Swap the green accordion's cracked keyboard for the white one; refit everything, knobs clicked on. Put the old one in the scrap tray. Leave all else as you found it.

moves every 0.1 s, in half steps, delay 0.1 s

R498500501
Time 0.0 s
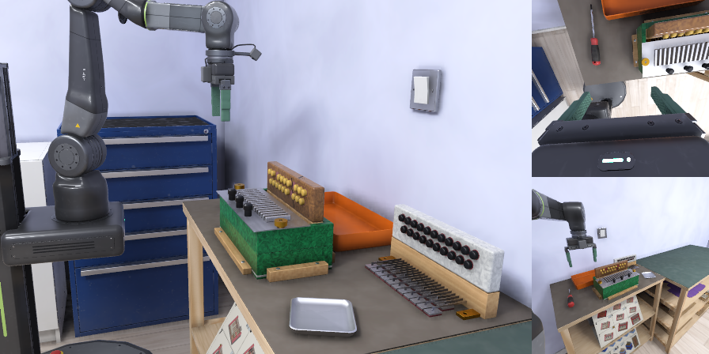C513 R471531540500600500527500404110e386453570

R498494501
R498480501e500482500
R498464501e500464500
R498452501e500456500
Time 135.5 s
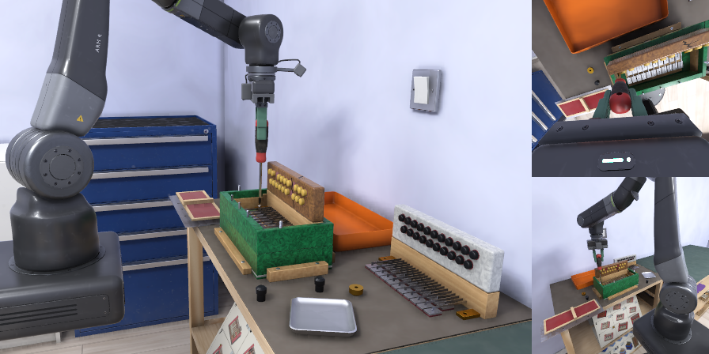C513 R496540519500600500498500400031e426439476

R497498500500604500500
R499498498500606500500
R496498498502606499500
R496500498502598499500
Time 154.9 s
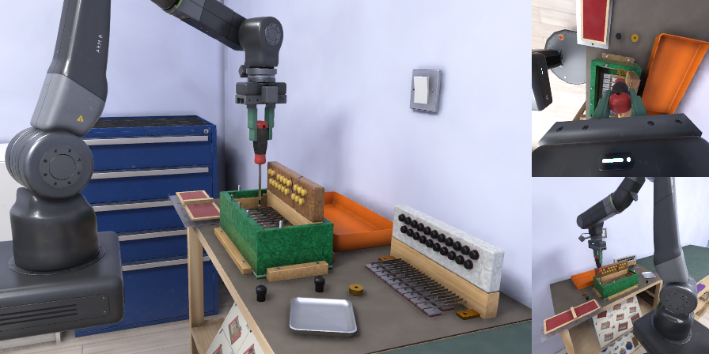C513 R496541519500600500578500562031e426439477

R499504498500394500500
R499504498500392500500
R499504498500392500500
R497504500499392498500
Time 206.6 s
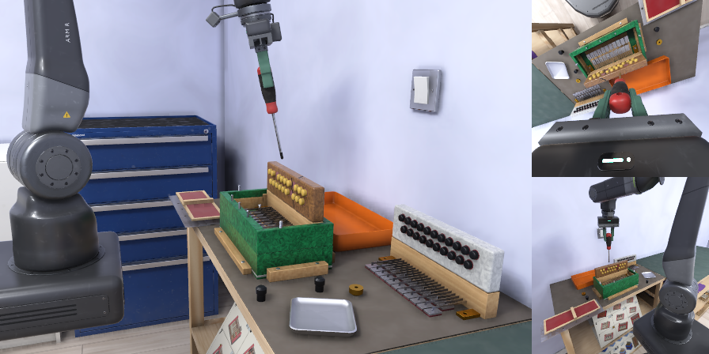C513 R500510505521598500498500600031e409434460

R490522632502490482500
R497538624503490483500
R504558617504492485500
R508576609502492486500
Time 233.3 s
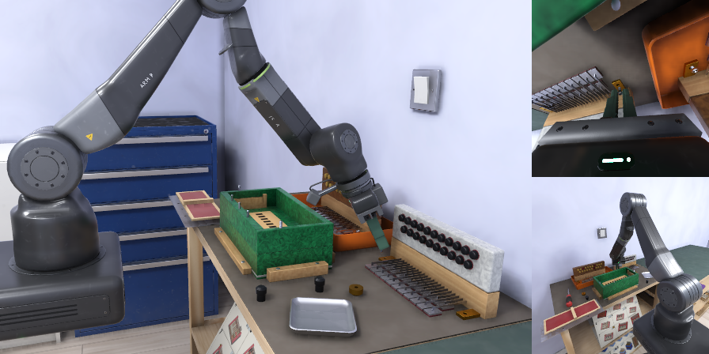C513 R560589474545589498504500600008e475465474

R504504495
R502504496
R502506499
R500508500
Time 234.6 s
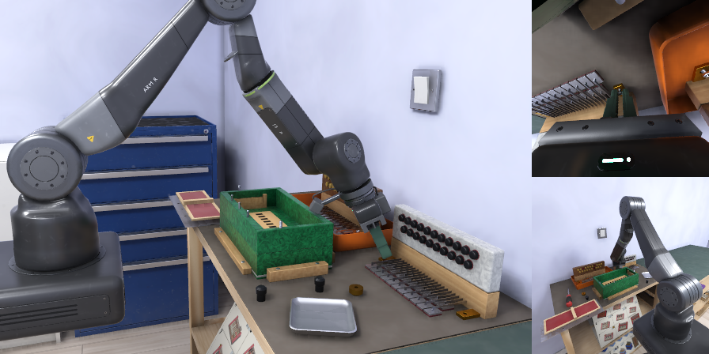C513 R561593473545589498504500600008e478468474

hold
hold
hold
R497500500
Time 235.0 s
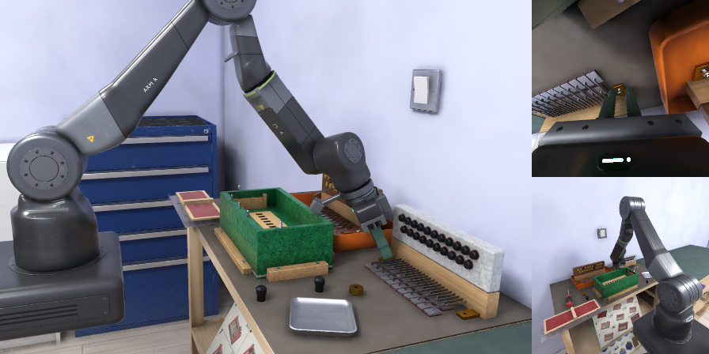C513 R561593473545589498504500600018e478468474

hold
hold
hold
hold
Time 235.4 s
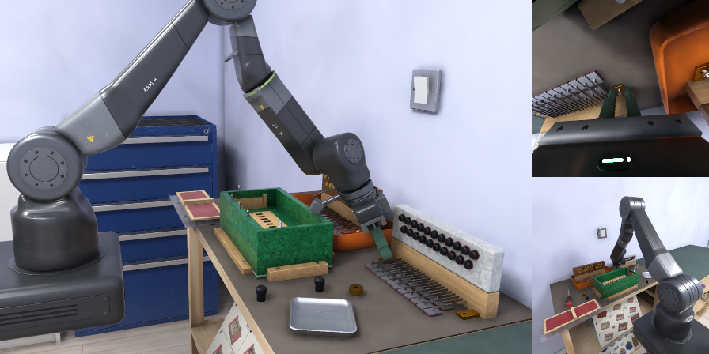C513 R561593473545589498504500600017e479468474

hold
hold
hold
hold
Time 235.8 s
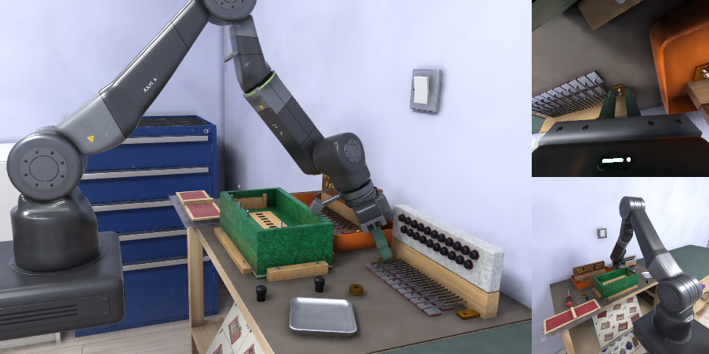C513 R561593473545589498504500600017e479468474

hold
hold
hold
R493472500
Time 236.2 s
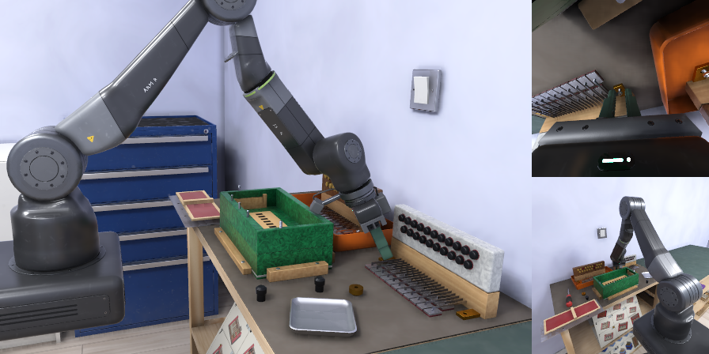C513 R561593473545589498504500600017e479468474

R486446505
R481430528502502499500
R480432551506508501500
R485452548518534502500
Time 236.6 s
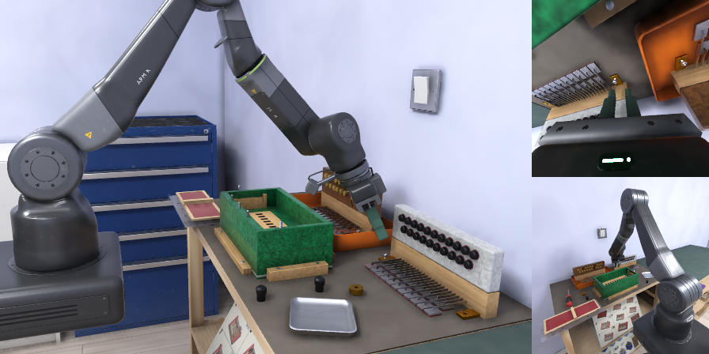C513 R558581477546589499505499600017e472462474

R492478530534562503500
R495492518541576503500
R496496515544578503500
R493498515544580503500
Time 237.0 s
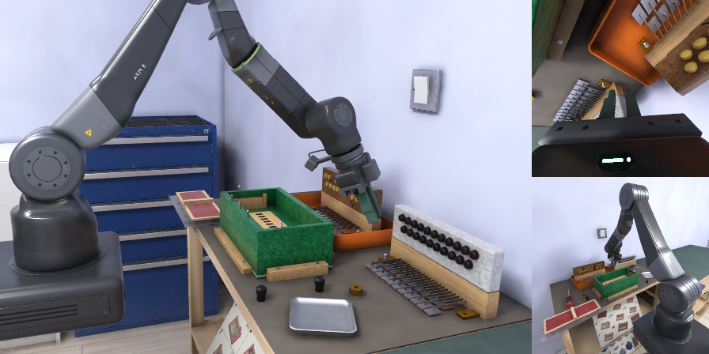C513 R557577484543590501550475583017e467458477

R495498513544580503500
R495498513544580503500
R495498513544580503500
R495500513542578504500
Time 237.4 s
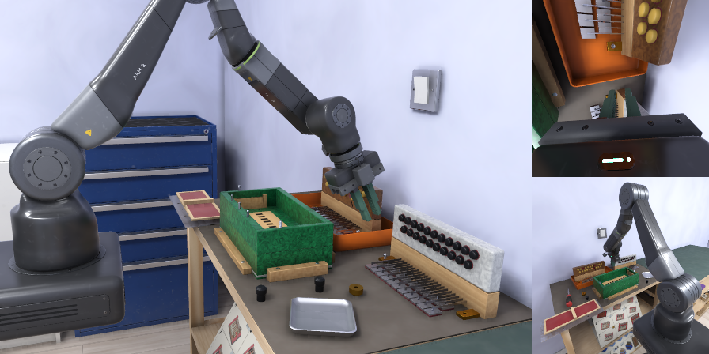C513 R556577486542590505584459536017e466458477

R496500512541580506500
R496498512542580507500
R495498513543580509500
R495498513542580512500
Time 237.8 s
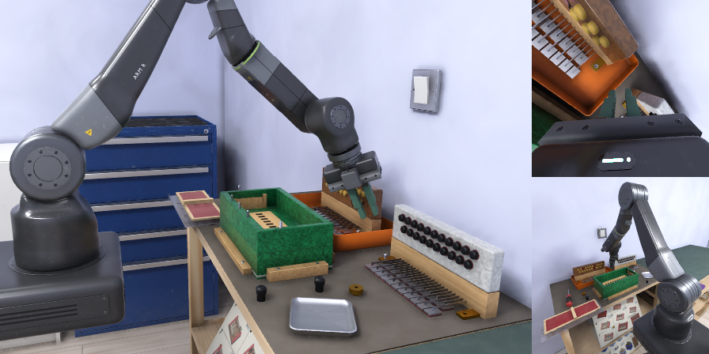C513 R555577490542590508585464461017e466458478

R495498513542580512500
R496500512541580510500
R495500513541580510500
R495498513542580512500
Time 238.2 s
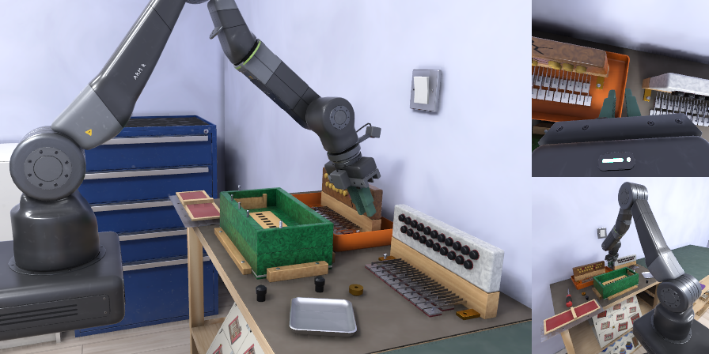C513 R555577493540591512546491412017e466458478

R496496512542580512500
R496498512541580513500
R495498513539580517500
R495498513540580518500
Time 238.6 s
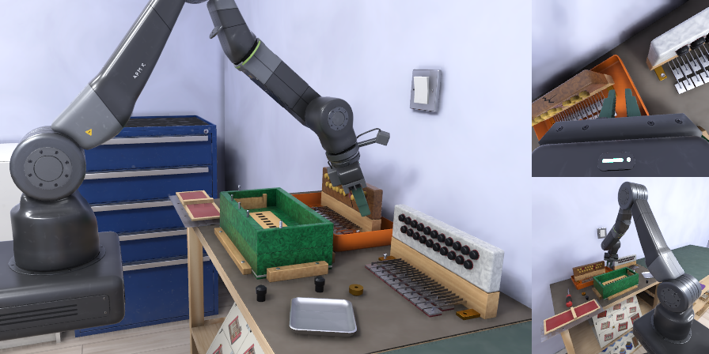C513 R554577496540590516486523404017e466458479

R495498513540580518500
R494500512539578517500
R494500512539580517500
R495500513540580518500
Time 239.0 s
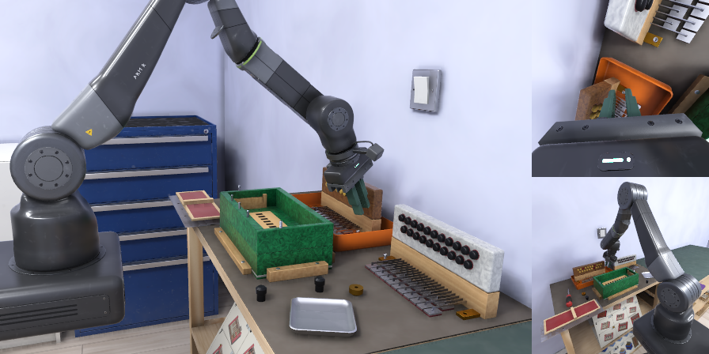C513 R553577498538591519437540434017e466458479

R496500512540580518500
R496502512538580520500
R496504512538578520500
R496508512539578521500
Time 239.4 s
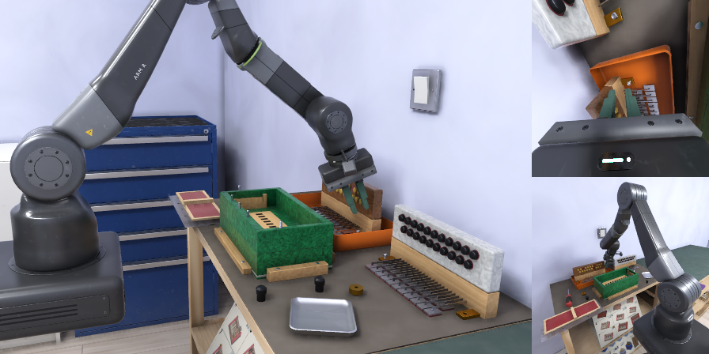C513 R553577502537590523407537504017e466458480

R495512511539580524500
R495514511537580525500
R497514510535574522500
R499520508526552516500
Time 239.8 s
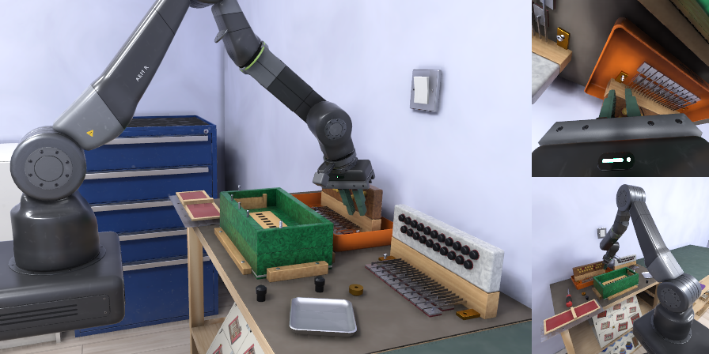C513 R552581504536589527424511564017e467460480

R502524506514530510500
R501516504
R498504501
R496498498500500500500
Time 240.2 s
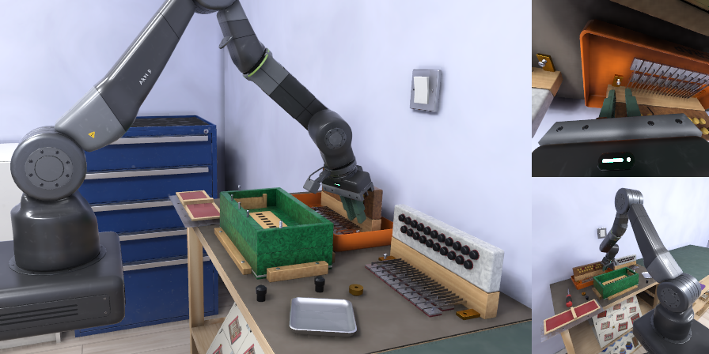C513 R552585506536589528438500579017e470462481

hold
hold
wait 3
R500508500
R503518500
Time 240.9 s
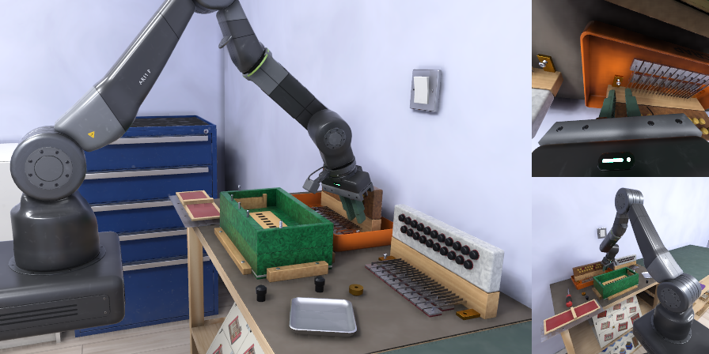C513 R552584505535589528438500579017e470462481

R503522500
R503522500
R503520500
R503520500
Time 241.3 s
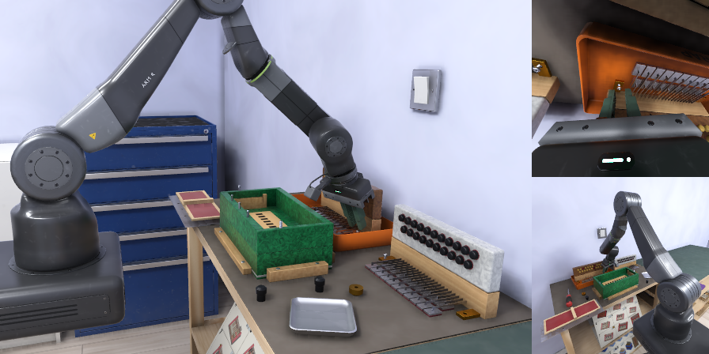C513 R553589506535589528438500579017e473465482

R500510500
hold
R497498500
R500498500502498499483
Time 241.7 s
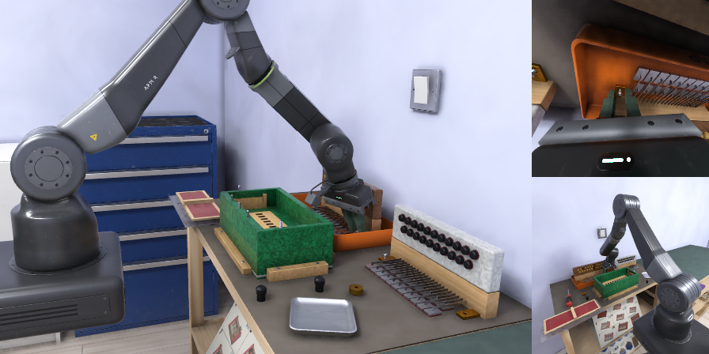C513 R554592506535589528438500579017e474467483

hold
R497498500500500500500
R497500500
hold
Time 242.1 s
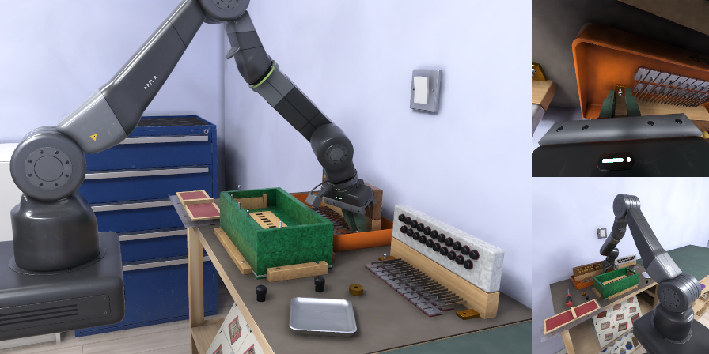C513 R554592506535589529438499578013e475467483

hold
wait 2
R497490500
R497478500
R493464497
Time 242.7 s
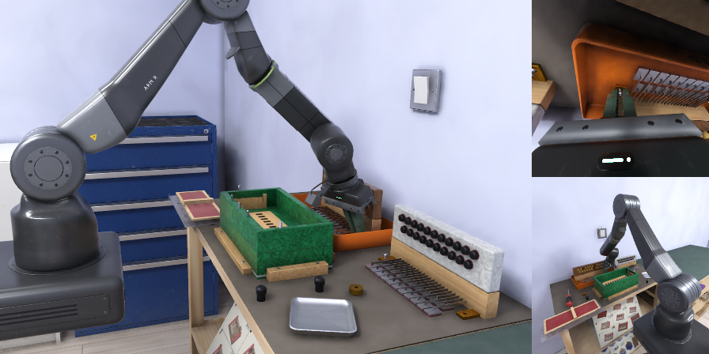C513 R554591506535589529438500578008e474467483

R486458490
R484458467500504500500
R486462442500506500500
R489470408500510500500
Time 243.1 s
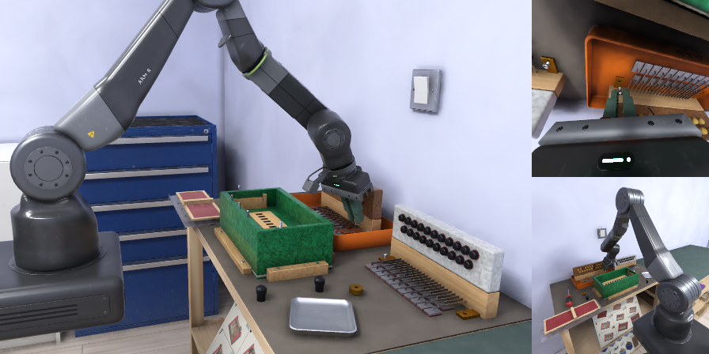C513 R552583503536589528439500579008e469461479

R491478384500512500500
R499484374500514500500
R508488372498514501500
R518492372498514501500
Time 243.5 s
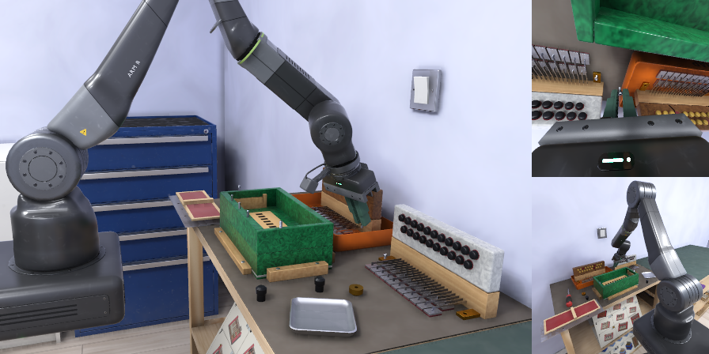C513 R551578479538589526446499584008e466456467

R526496374500516500500
R533502377500516500500
R540506379497516500500
R550510384497514500500
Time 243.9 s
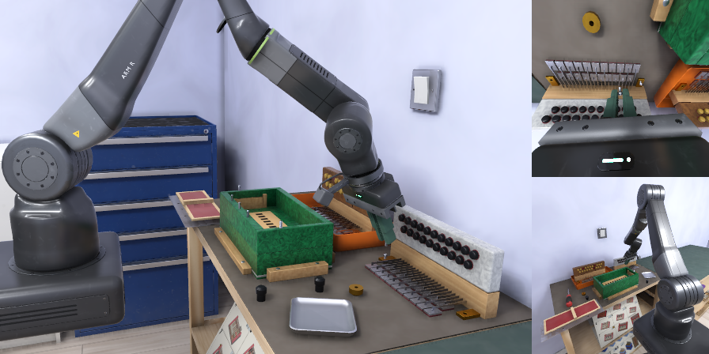C513 R556577455540589522454499589008e470458454

R556516389499514498500
R559524400499514498500
R557528414500512500500
R543528440500508500500
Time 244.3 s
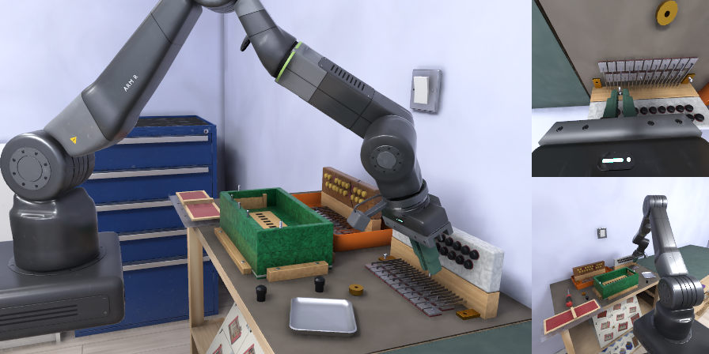C513 R570582427542589516465500594008e479467443

R525526466499504498500
R508514487
R500504497
R498498501
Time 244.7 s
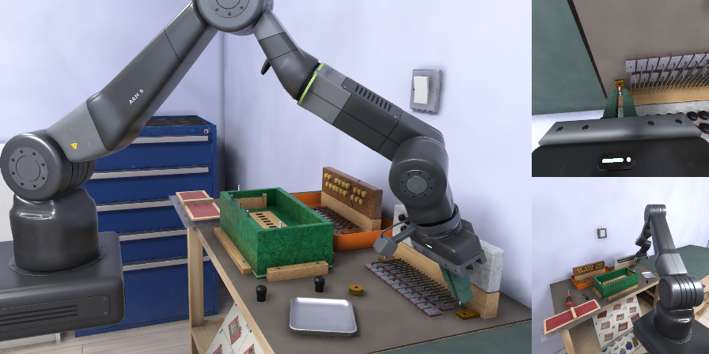C513 R576587418543589515469500595008e485475438

hold
hold
hold
hold
hold
R497498502
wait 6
R500498503
R502502503
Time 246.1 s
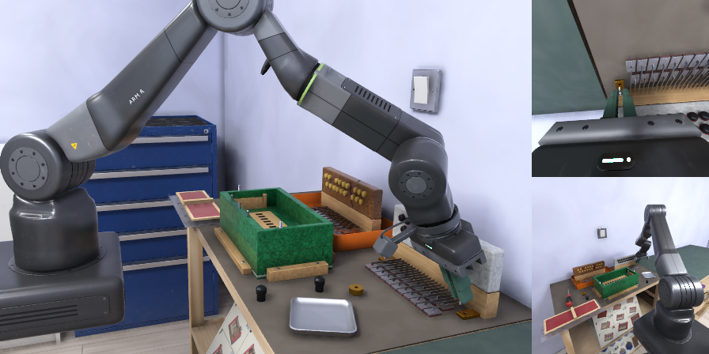C513 R576587418543589514469500595008e485475438

R505504504
R507504503
R506504501
R504504502
